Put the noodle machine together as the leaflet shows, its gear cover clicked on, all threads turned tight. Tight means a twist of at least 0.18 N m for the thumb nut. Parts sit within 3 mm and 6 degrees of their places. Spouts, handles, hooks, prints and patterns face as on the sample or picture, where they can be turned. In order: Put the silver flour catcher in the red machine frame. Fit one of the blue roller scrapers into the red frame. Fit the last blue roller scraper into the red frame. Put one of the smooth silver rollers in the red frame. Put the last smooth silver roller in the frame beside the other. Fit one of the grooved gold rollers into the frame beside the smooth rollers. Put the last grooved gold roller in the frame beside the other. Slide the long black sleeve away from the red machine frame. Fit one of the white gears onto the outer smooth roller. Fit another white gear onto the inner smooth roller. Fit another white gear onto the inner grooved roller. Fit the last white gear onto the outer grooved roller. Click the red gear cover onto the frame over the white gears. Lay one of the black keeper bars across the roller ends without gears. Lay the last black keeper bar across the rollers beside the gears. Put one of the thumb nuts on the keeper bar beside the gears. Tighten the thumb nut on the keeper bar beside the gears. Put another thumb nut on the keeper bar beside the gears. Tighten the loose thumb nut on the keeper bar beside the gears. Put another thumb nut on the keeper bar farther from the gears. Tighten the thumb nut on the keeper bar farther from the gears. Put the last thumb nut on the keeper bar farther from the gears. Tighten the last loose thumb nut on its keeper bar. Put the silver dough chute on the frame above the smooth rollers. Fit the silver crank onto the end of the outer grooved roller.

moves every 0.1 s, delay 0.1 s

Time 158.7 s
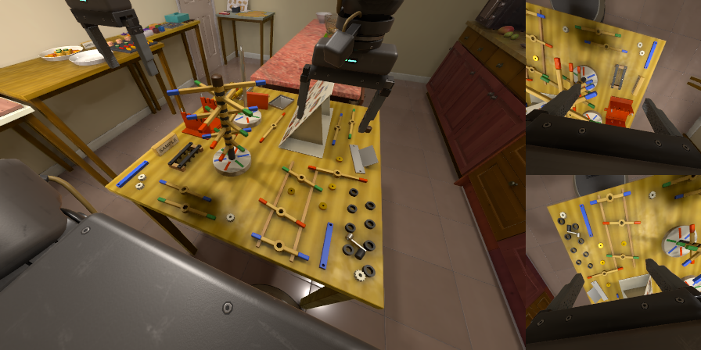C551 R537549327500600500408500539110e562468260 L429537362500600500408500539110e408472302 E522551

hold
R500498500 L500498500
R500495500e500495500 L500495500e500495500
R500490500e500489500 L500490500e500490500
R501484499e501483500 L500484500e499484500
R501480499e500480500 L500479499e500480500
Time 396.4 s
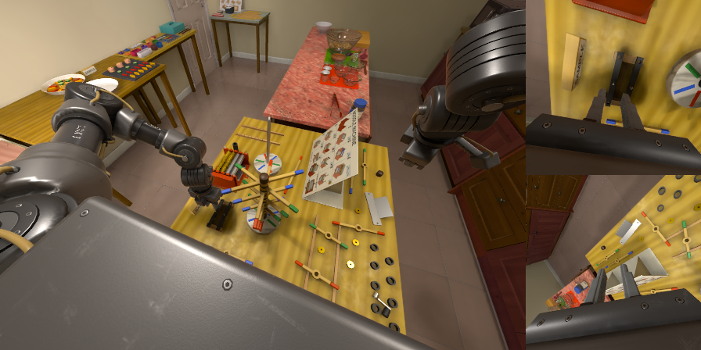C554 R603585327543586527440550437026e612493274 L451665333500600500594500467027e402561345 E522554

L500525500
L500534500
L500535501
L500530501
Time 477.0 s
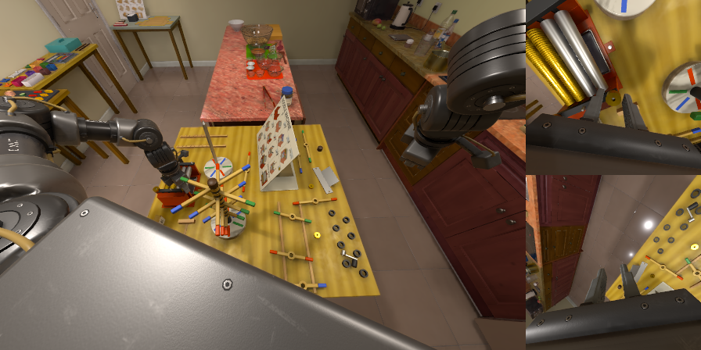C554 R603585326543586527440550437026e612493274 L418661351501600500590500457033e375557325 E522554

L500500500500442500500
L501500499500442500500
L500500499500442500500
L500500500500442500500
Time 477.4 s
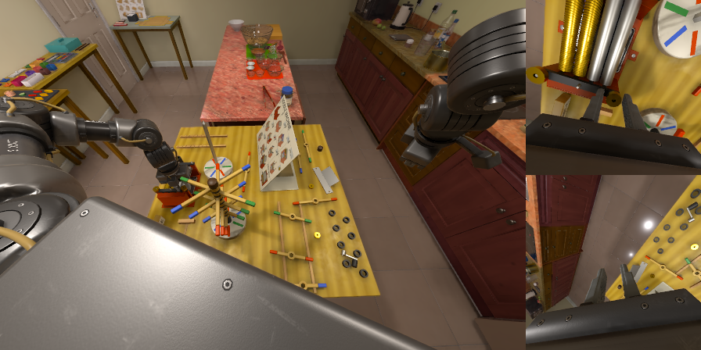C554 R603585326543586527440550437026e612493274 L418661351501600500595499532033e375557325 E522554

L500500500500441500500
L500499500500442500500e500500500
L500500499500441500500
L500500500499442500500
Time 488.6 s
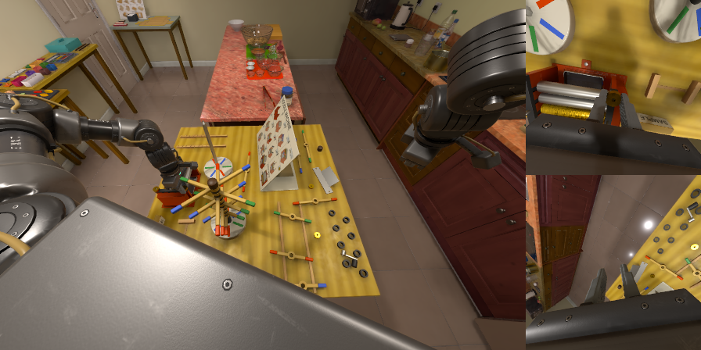C554 R603585326543586527440550437026e612493274 L418662351500600500478500403023e376555327 E522554

L500500499500548500500
L500500499500527500500
hold
hold
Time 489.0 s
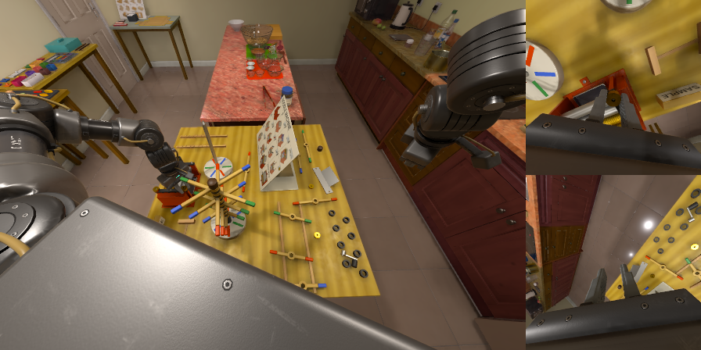C554 R603585326543586527440550437026e612493274 L418662351500600499439499421023e376555327 E522554

hold
L500500499500477500510e499497500
L500500499500455500500
L500500499500440500500
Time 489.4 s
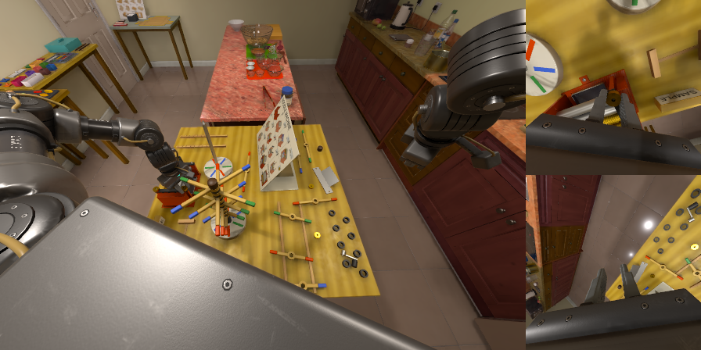C554 R603585326542586527440550437026e612493274 L418662351500600499462499408023e377555327 E522554

L500500499500439500500
L500500499500439500500
L500499501500440500500e499500499
L500500501500439500500
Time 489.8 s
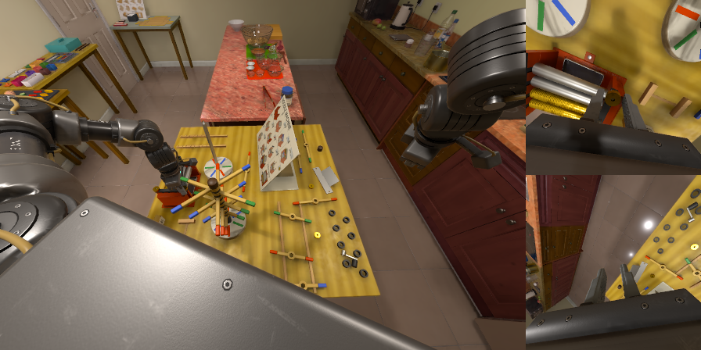C554 R603585326543586527440550437026e612493274 L418662351500600499540499408033e376556326 E522554

L501500501500439500500
L501500500500439500500
L500499500500440500500
L499500499500440500500e498500498
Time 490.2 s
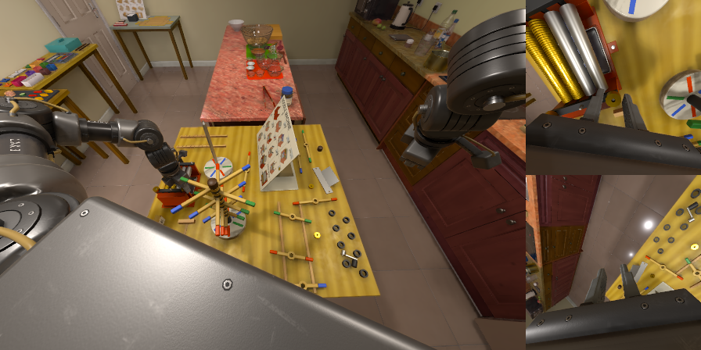C554 R603585326542586527440550437026e612493274 L418662351501600500594499467033e375557326 E522554

L500500499500440500500
L500500500500439500500
L500500500500438501500
L500500500500439501500
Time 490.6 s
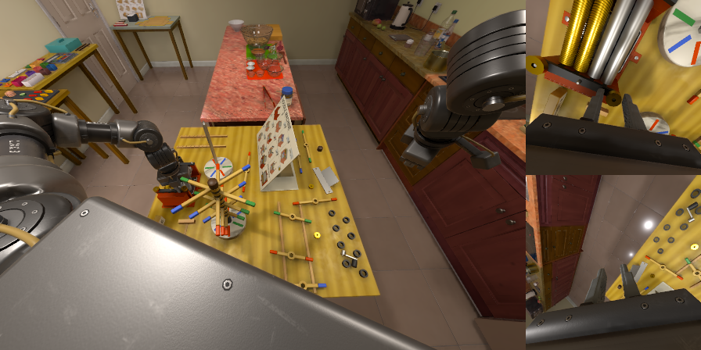C554 R603585326543586527440550437026e612494274 L418662351500600501589499545033e375558325 E522554

L500500500500439500500e501500501
L500499500500440500500
L500499500500439500500
L500500499500440500500
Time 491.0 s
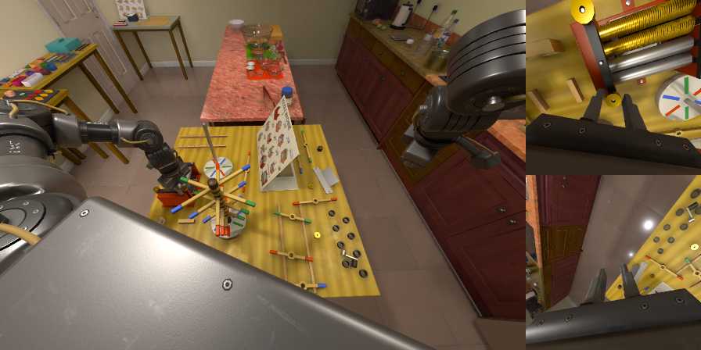C554 R603585326543586527440550437026e612493274 L418662351500600501539500592033e375558325 E522554

L500500500500439500500
L500500500500439500500
L500500500500439500500e501500501
L501500500500439500500
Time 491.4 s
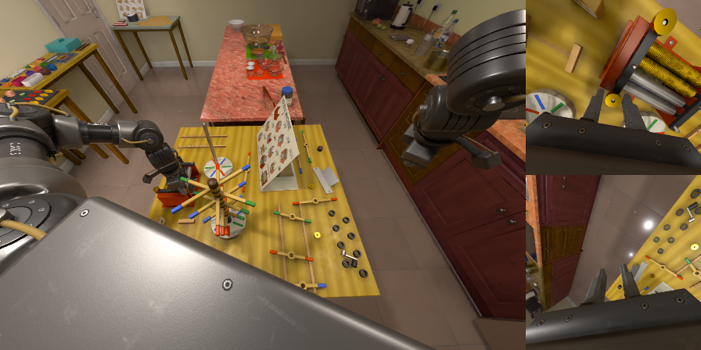C554 R603585326543586527440550437026e612493274 L418662351499600500451499587033e375559325 E522554

L500500500500439500500
L501500500500440500500
L500500499500439500500
L500499499500440499500
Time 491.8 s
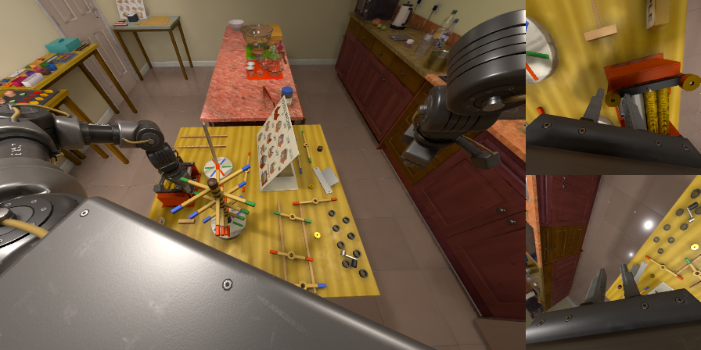C554 R603585326543586527440550437026e612493274 L418662351499600500403499524033e375560325 E522554

L499500499500443500500e499500499
L500500500500461500500
hold
hold
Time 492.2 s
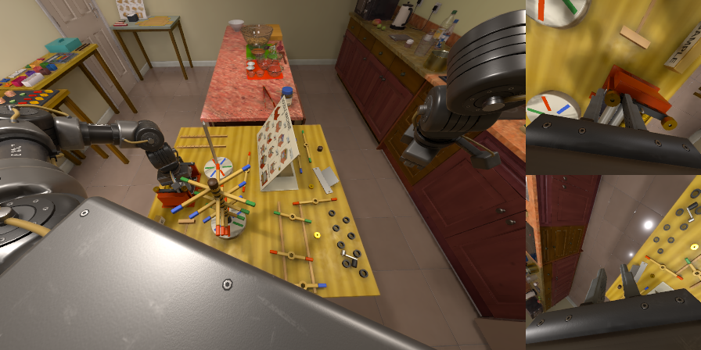C554 R603585326543586527440550437026e612493274 L418662351499600500404499470033e375560325 E522554

hold
hold
L500499500500522500485
L500499500500545500500
L500500500500560500500
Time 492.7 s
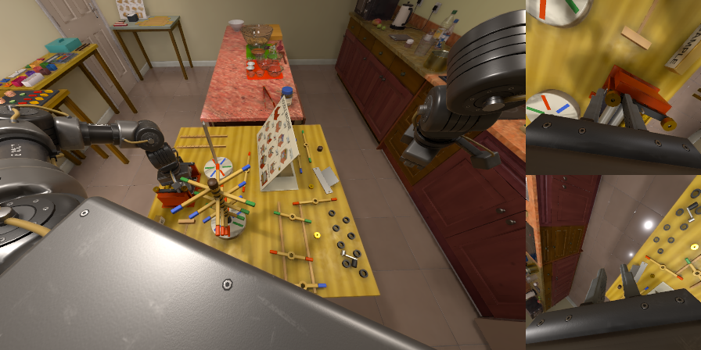C554 R603585326543586527440550437026e612493274 L418662351499600500401499487033e375560325 E522554

L500500500500560500500e501496502
L499500499500561500500
L499500499500561500500
L499500499500561500494
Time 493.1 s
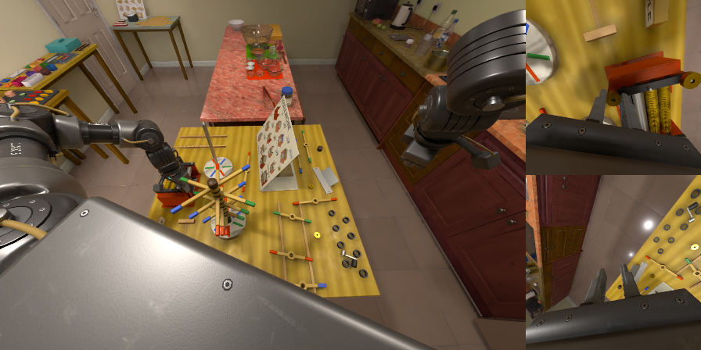C554 R603585326542586527440549437026e612493274 L418662351500600500422500562023e375559325 E522554

L499500499500561500500
L499500500500561500500
L499500500500560500500e501496502
L499500500500561500500
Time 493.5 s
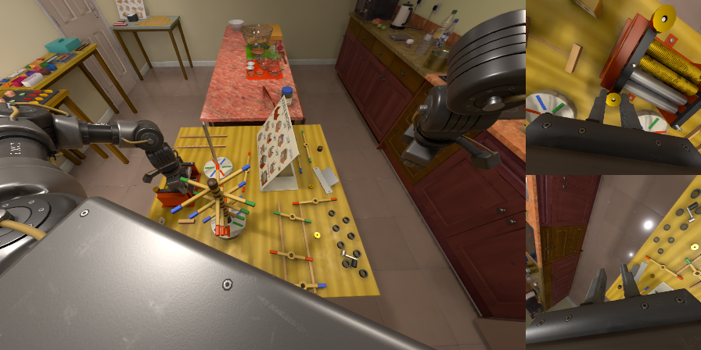C554 R603585326542586527440550437026e612493274 L418662351500600500481500598023e375559325 E522554

L499500500500561500500
L499500500500561500500
L499500500500561500500
L499501500500560500500e500496501
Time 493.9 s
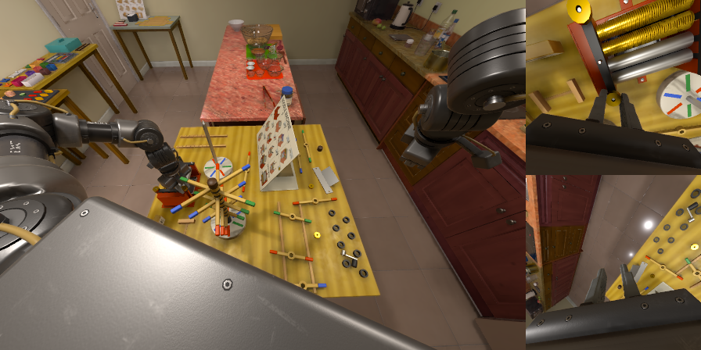C554 R603585326542586527440550437026e612493274 L418662351500600500559500581023e375558325 E522554

L499501500501561500500
L499501500500561500500
L499501500500561500500
L499501500500561500500
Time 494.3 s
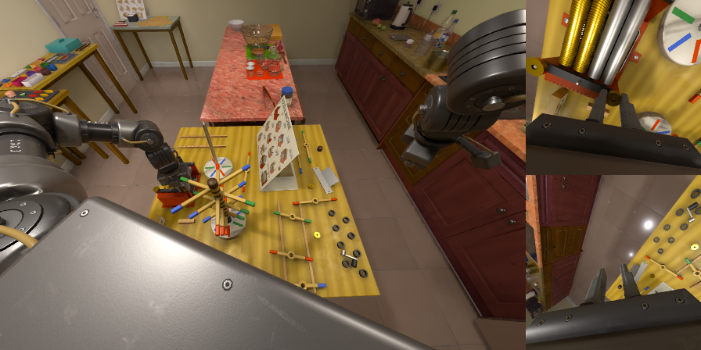C554 R603585327542586527440550437026e612493274 L418662351500600500600500504023e375557326 E522554

L500501500500561500500
L500501500500561500500e501496502
L500501500500561499500
L500501500500561500500
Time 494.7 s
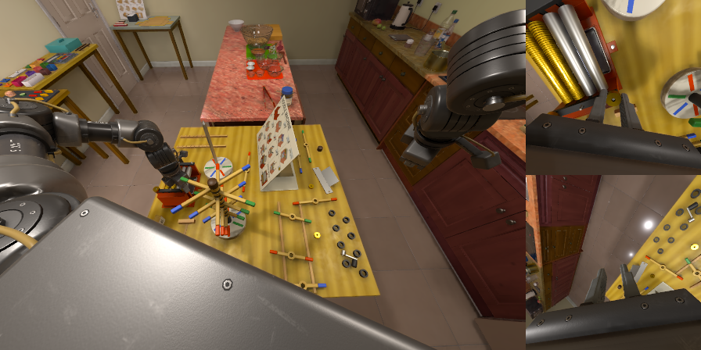C554 R603585327543586527440550437026e612493274 L418662351500600500572500431023e376556327 E522554

L500501500500561500500
L500501500500561500500
L500500500500482500500
hold
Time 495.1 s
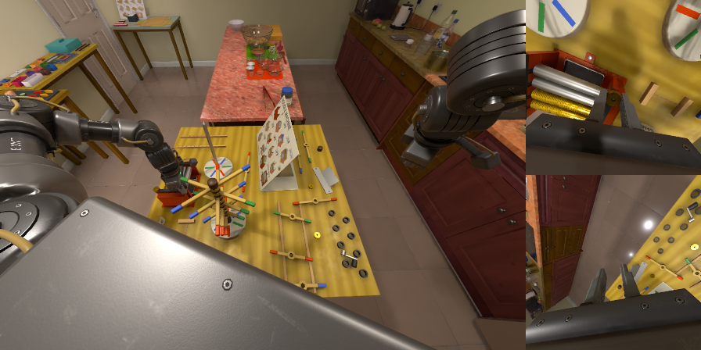C554 R603585326542586527440550437026e612493274 L418662351500600500504500400025e376556326 E522554

hold
hold
hold
L500500501500516500490
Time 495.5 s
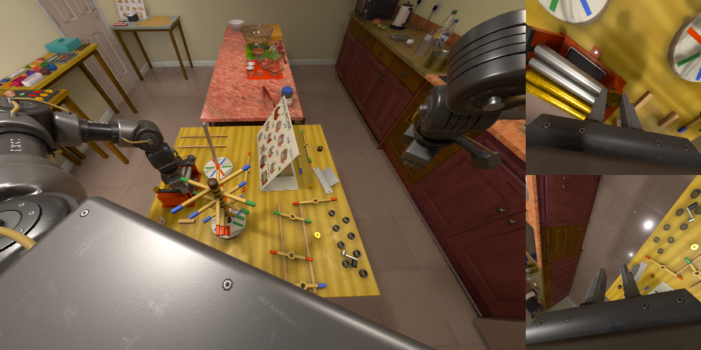C554 R603585326543586527440550437026e612493274 L418662351500600500545500411023e376557326 E522554

L500500501500529500490e501496502
L500500500500526500490
hold
L500500500500504500500
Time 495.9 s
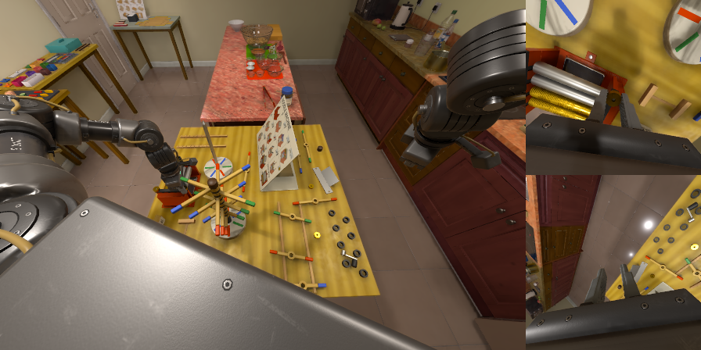C554 R603585326542586527440550437026e612493274 L418662351500600500521500402023e376556327 E522554

hold
hold
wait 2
L500500500500502500511
hold
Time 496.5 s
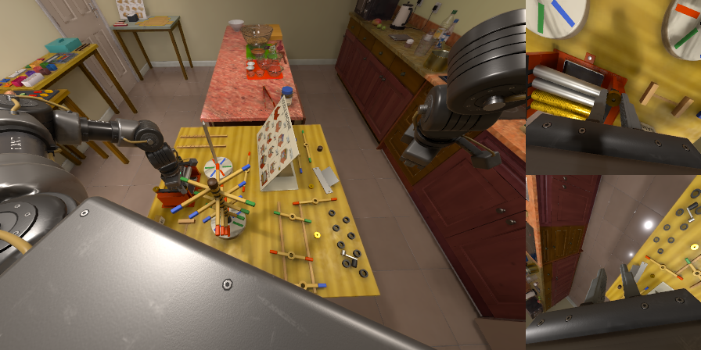C554 R603585326542586527440550437026e612493274 L418662351500600500520500402023e376556327 E522554

hold
hold
L500494500
L500485500
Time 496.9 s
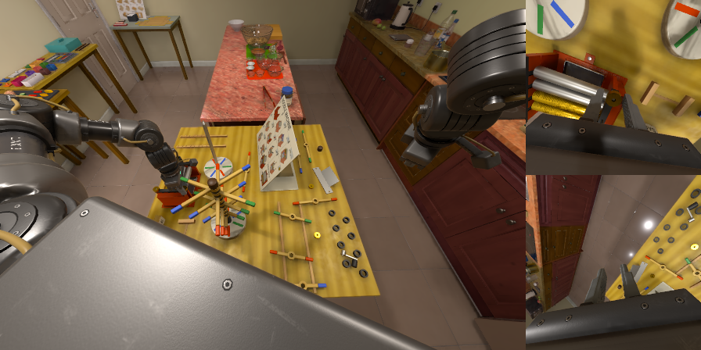C554 R603585326543586527440550437026e612493274 L418662351500600500518500402034e376555326 E522554

L500478500
L500478500
L500483500
hold
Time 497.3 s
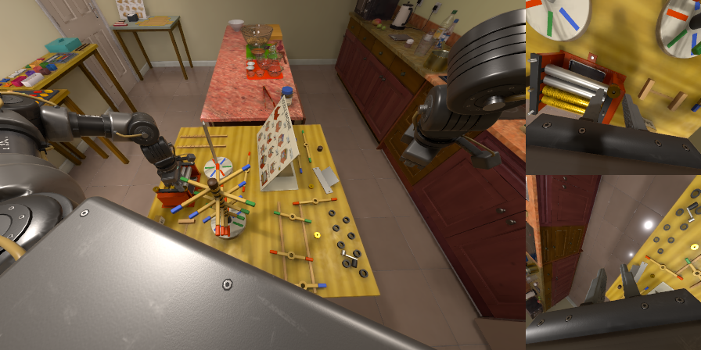C554 R603585327543586527440550437026e612493274 L418654351500600500518500402034e374553325 E522554

hold
hold
hold
hold
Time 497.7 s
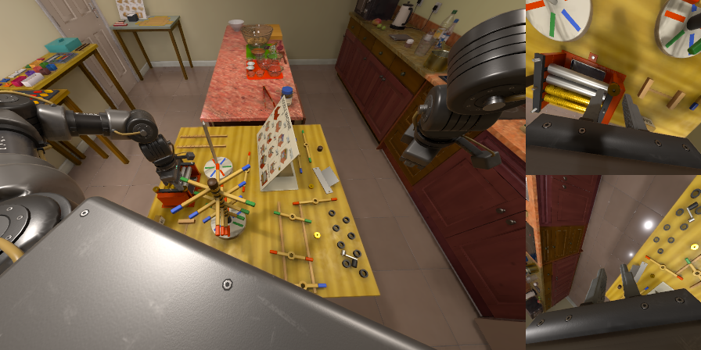C554 R603585326543586527440550437026e612493274 L418653351500600500518500402034e374553324 E522554

L508490504501502499500
L516478510502505498500
L525466516503508497500
L529460519504510496500
L533455522504511496500
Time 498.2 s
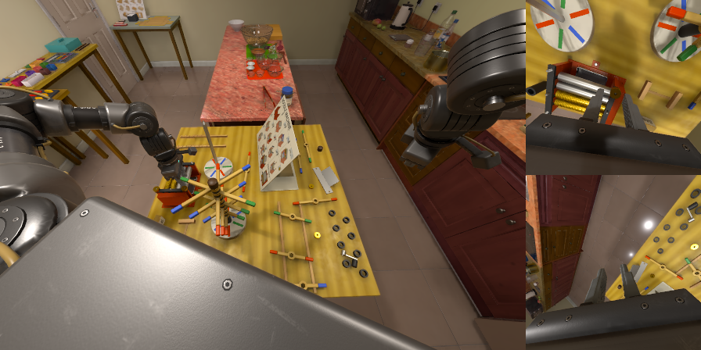C554 R603585326543586527440550437026e612493274 L425644356503600503511502401034e375549326 E522554

L535452524505511496500e515479514
L536452523505511496500e516479515
L537453522505511496500e518478515
L540454520505512496500e521477516
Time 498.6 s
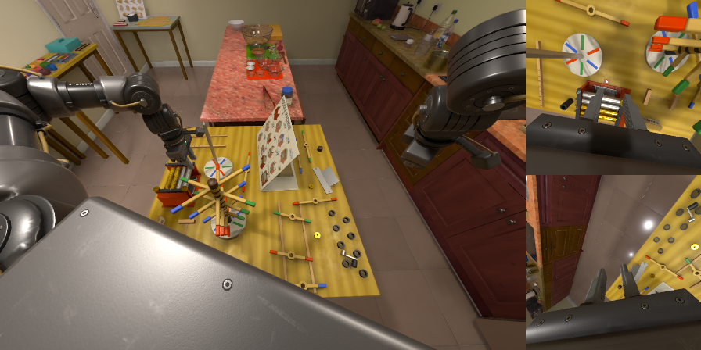C554 R603585326543586527440550437026e612494274 L438626364510599508496509400034e381542332 E522554

L542455519505512496500e523473516
L545456517506511496500e526467515
L547459515506511497500e529467515
L549461511506511497500e530470514
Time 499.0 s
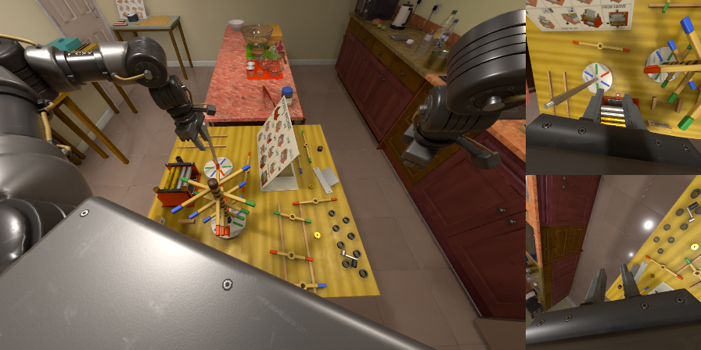C554 R603585326543586527440550437026e612493274 L452611371516598513483515403034e388533336 E522554

L551463508506511497500
L554466506507511497500
L555469504507511497500
L555472502506511497500
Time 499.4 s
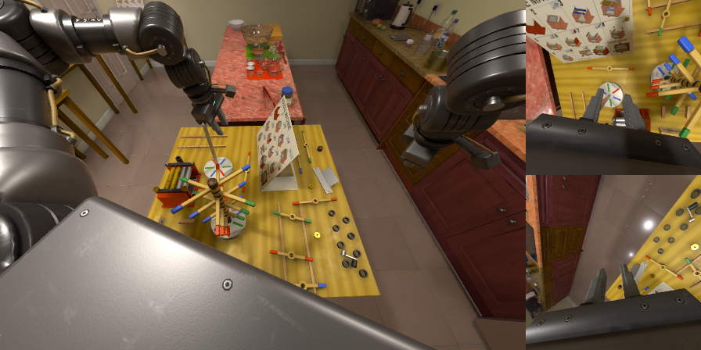C554 R603585326543586527440550437026e612493274 L472597374521596518470524408034e400523342 E522554

L552475500506510497500
L546480499506508498500e532484507
L539483499505507498500e528486505
L530487498504505499500e523488503
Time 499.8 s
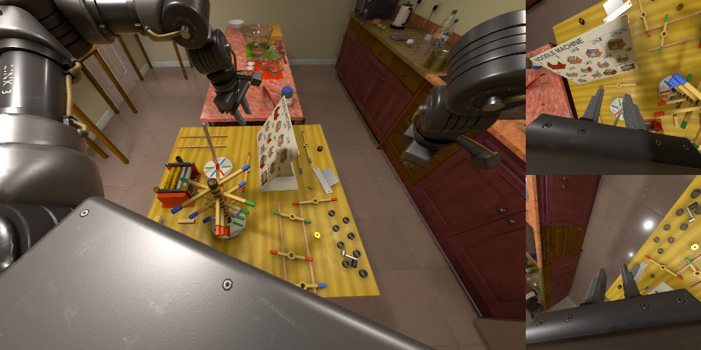C554 R603585326543586527440549437026e612493274 L494586374528593523458534415034e417515346 E522554

L522490498503504499500
L513495499
hold
hold
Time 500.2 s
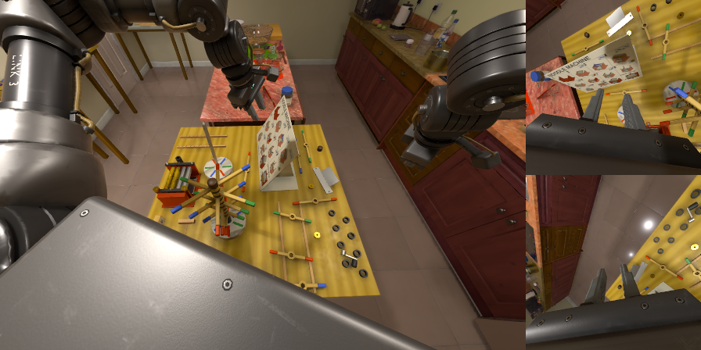C554 R603585326542586527440550437026e612493274 L501583374530592525455537419034e421513347 E522554

hold
hold
L500499500 B500500499
B500500492
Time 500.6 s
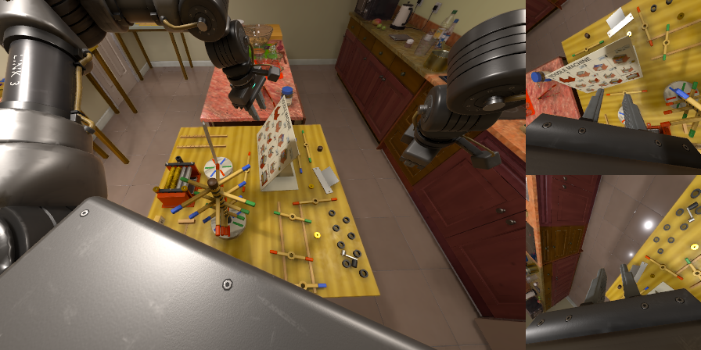C554 R603585326543586527440550437026e612493274 L502583374530592525455537419034e421513347 E522554

B500500477
R501500499 L501500499500501500500 B500500460
L503500499 B500500445
R505501498 L505500499 B500500435
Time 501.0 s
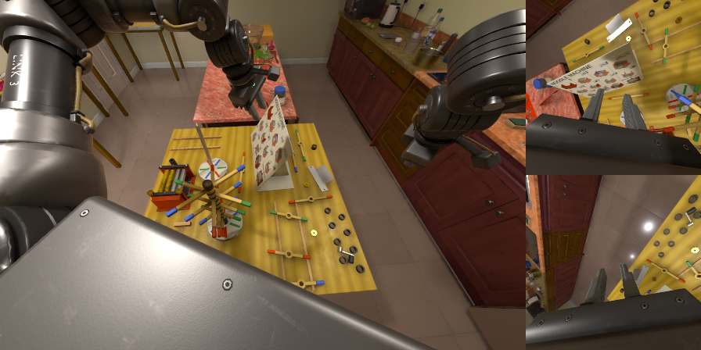C554 R603585326543586527440550437026e614493271 L502583374530592525454537419034e425513348 E522554

B500500428
R502500498 B500500427
L500499499 B500500429
B500500436
